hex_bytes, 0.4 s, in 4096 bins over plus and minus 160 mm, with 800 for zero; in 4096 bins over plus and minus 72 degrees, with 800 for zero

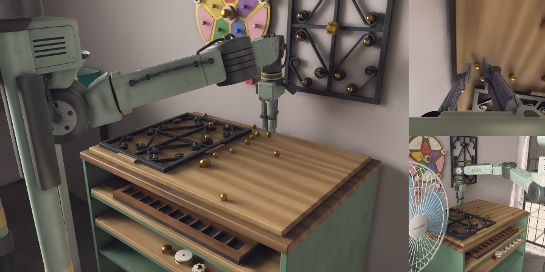R 205 416 1182, 5 100 5, -57 7 -82, 24. Base. Camera 477, -1 36 93, 100 2 0

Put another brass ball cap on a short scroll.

7DD80F8668067FF89DCC7800800800
